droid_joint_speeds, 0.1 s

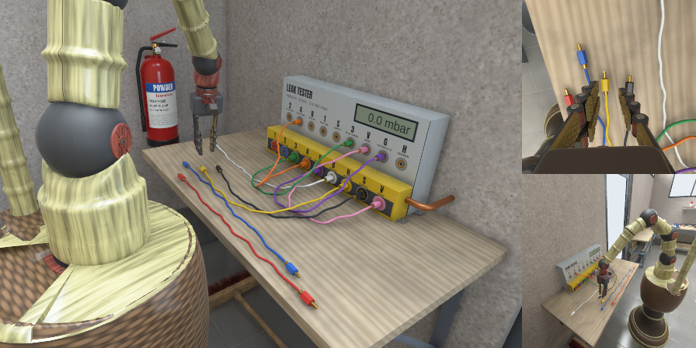R joints -30 16 33 90 8 34 -42, 532 321 94, 5 13 -99, 91 -41 0, 30. Torso joints 252. Base. Camera -175 -527 527, 68 59 -43, 66 -75 4

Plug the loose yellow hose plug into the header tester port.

[0.03, 0.08, 0.14, 0.04, 0.09, -0.24, -0.21, 0.80, 0.000, 0.000, 0.000, 0.00]
